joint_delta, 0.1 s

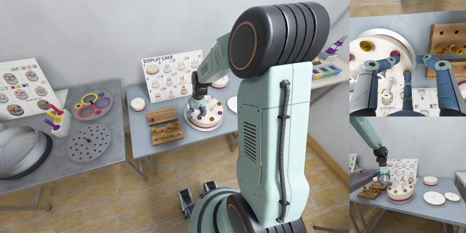R joints 5 26 109 1 36 -63, 443 -40 127, -1 0 -100, 54 84 0, 41, tips 0 -28 147, 24 14 146, -25 14 147. Torso joints 249. Base. Camera 43 190 746, 55 -15 -82, -27 -96 0

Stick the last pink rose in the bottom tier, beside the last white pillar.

R444516471486512561501i500500500m500500500 B500500500
